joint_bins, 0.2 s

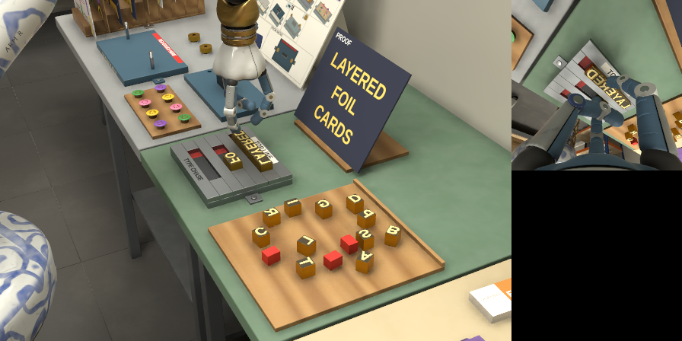R joints -4 51 -11 67 9 66 90, 637 -18 63, -4 1 -100, -13 -99 0, 36, tips 0 28 103, 22 12 146, -22 12 147. Torso joints 540. Base. Camera -186 -798 689, 62 56 -54, 65 -76 -4

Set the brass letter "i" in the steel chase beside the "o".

145 122 146 138 110 125 65 65 128 128 128 128 128 128 128 128 128 127 128 128 128
